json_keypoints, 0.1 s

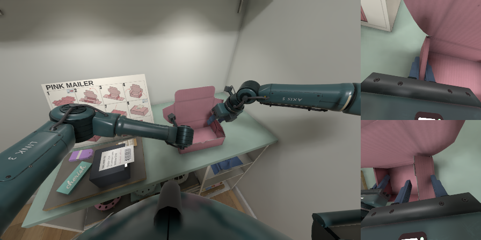R 514 -196 104, 31 27 -91, 27 -94 -19, 50. L 499 -9 24, 63 12 -77, 19 -98 0, 9. Base. Camera 111 -5 495, 73 -5 -68, -7 -100 0
{"right": {"points": [476.6, -228.5, 212.6, 504.8, -162.6, 110.2, 523.7, -228.5, 96.8]}, "left": {"points": [423.3, -23.8, 115.4, 501.8, -23.5, 23.5, 496.3, 5.4, 23.6]}, "base": [0.0, 0.0, 0.000]}

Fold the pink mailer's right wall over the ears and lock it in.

{"right": {"points": [486.3, -254.1, 222.6, 514.4, -195.5, 116.6, 530.9, -257.4, 106.6]}, "left": {"points": [422.0, -24.9, 105.3, 502.5, -23.4, 15.2, 497.0, 5.0, 15.4]}, "base": [-0.1, -0.1, 0.000]}
